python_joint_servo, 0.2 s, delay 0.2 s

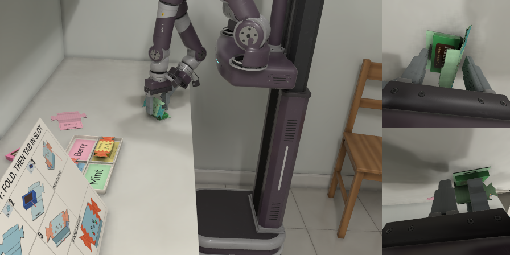R joints -23 48 41 121 -12 -74 -8, 343 -18 43, 55 46 -70, -64 77 1, 0. L joints -21 32 43 95 -2 9 -29, 365 74 32, 0 1 -100, 78 62 0, 63. Torso joints 714. Base. Camera 310 1531 712, -5 -89 -46, -100 2 7
right.servo_j([-0.409, 0.831, 0.720, 2.106, -0.212, -1.294, -0.140])
right.gripper.move(0.000)
left.servo_j([-0.365, 0.567, 0.750, 1.664, -0.034, 0.163, -0.503])
left.gripper.move(0.063)
torso.move(0.714)
base.move(0.000, 0.000, 0.000)

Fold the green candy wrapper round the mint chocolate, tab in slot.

right.servo_j([-0.409, 0.804, 0.714, 2.130, -0.212, -1.285, -0.138])
left.servo_j([-0.336, 0.404, 0.704, 1.742, 0.009, 0.296, -0.574])
left.gripper.move(0.060)
torso.move(0.707)
